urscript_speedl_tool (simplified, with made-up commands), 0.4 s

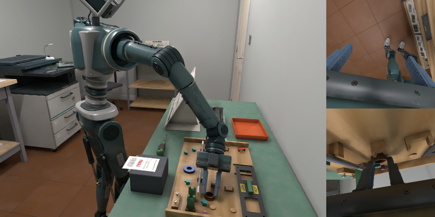R 146 503 580, -21 69 -69, 96 0 -29, 27. L -267 263 1644, 0 100 0, 62 0 -78, 110. Base. Camera 532, 0 35 94, 100 1 0

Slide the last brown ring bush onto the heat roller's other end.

right: speedl(in_tool([-0.034, 0.002, -0.055, 0.01, 0.14, 0.01]), a=5)
right: rq_move(255)
left: speedl(in_tool([0.000, 0.000, -0.002, 0.00, 0.00, 0.00]), a=5)
left: rq_move(0)
set_base([0.000, 0.000, 0.000])
